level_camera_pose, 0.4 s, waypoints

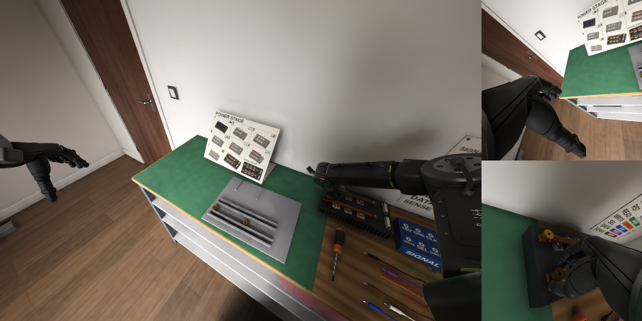R 387 581 433, 0 100 -2, 96 0 30, 24, tips 12 21 104, 21 57 106, 5 59 105, -8 34 51, -18 33 46. L -376 260 240, 0 100 0, 13 0 -99, 81, tips 13 10 103, 18 -89 104, 3 -90 105, -11 -90 102, -24 -88 86. Base. Camera 664, 0 65 76, 100 0 0
R597645358500600498596500530024t500500500i500500500m500500500r500500500l500500500 L406565310500600500513500401081t500500500i500500500m500500500r500500500l500500500 B500500500

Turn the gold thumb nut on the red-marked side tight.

R597645358501600500526500597025m500499500r500500504l500500502
